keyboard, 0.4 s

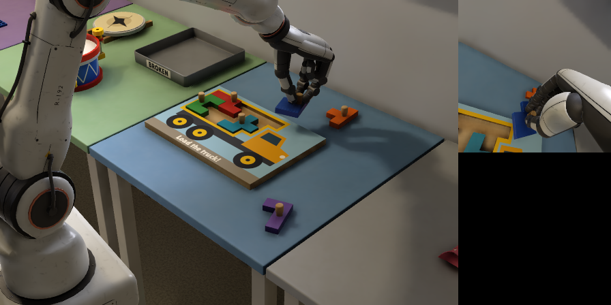R 139 774 1368, 1 100 0, 86 -1 51, 5, tips 22 52 176, 33 76 177, 9 79 178, -15 61 79, -31 59 72. Base. Camera 870, -1 56 83, 100 2 0

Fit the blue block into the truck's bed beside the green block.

> a46 w17 q16 x5
